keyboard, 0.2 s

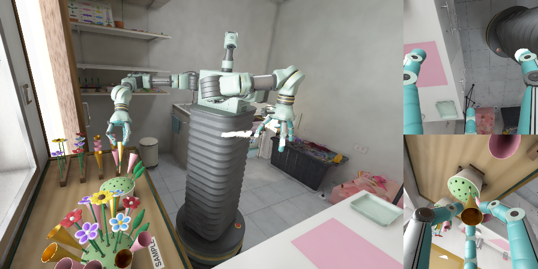R -345 373 790, 14 83 -54, 89 14 43, 30, tips 0 -22 146, 20 12 146, -21 12 146. L 324 266 698, 0 100 0, -79 0 61, 142, tips 0 82 147, 71 -41 147, -71 -41 147. Base. Camera 591, 3 36 93, 100 -8 0

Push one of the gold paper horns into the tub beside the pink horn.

R> f1 x15
